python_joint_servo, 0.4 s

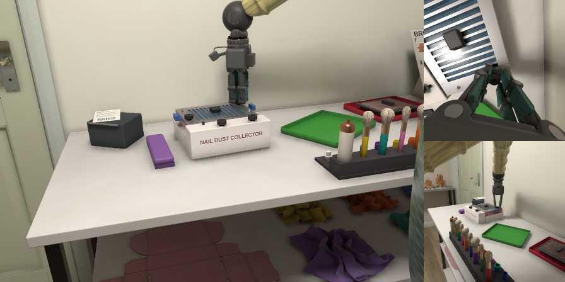R joints 124 17 38 86 -48 -59 -1, 840 -91 107, 0 0 -100, 67 -74 0, 21. Torso joints 531. Base. Camera -53 512 387, 81 -46 -37, -50 -86 -4
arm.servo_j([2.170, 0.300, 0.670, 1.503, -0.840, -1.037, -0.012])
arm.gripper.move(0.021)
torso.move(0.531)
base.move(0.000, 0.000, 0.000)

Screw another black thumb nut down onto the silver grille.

arm.servo_j([2.234, 0.201, 0.519, 1.499, -0.657, -0.958, 0.764])
arm.gripper.move(0.017)
torso.move(0.533)
